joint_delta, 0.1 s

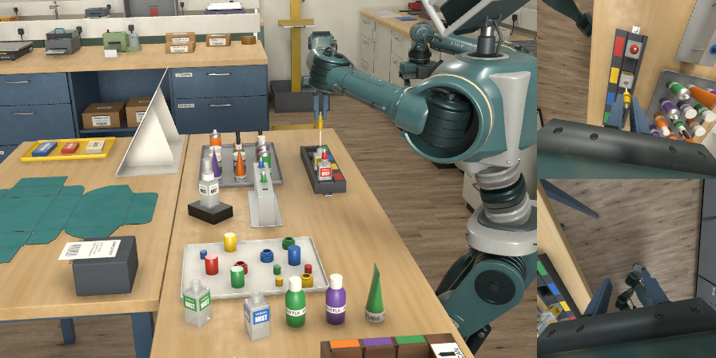R joints 127 95 -109 122 -82 107 -96, 308 -418 191, 0 0 -100, -82 -58 0, 52. L joints 102 -12 -92 52 -79 94 8, 494 -112 194, 0 0 -100, 83 56 0, 12. Torso joints 392. Base. Camera -260 1404 650, 49 -79 -36, -86 -52 -2

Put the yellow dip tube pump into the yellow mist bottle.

L497500498500498497500488 B500500500
